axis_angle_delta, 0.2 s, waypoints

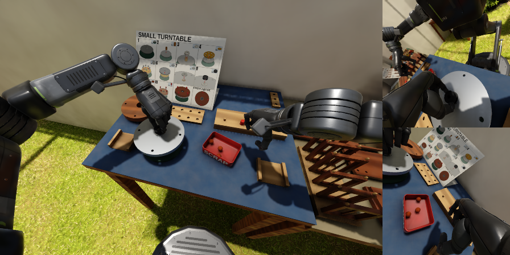R 441 -151 103, 1 0 -100, 96 30 1, 29, tips 16 17 107, 16 77 107, 6 44 74, -10 40 66, -22 39 60. L 459 155 97, 0 -1 -100, 59 81 -1, 15, tips 17 -25 124, 15 -65 125, 7 -45 63, -10 -43 56, -22 -42 51. Base. Head 6 40. Camera 156 9 464, 65 8 -76, 10 -100 -2

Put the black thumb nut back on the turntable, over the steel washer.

right position: 0.0 -0.1 0.0; rotation: 0.57 0.18 -0.80 0.9; gripper: 2.8; thumb: 0.0 -0.1 0.0; index: 0.0 0.0 0.0; middle: 0.0 0.0 -0.1; ring: 0.0 0.1 -0.1; little: 0.0 0.0 0.0
left position: 0.0 0.0 0.0; rotation: 0.06 0.02 1.00 8.6; gripper: 1.6; thumb: 0.0 0.2 0.0; index: 0.0 -0.1 0.0; middle: 0.0 0.0 0.0; ring: 0.0 0.0 -0.1; little: 0.1 0.1 0.1
base: 0.0 0.0 0.0
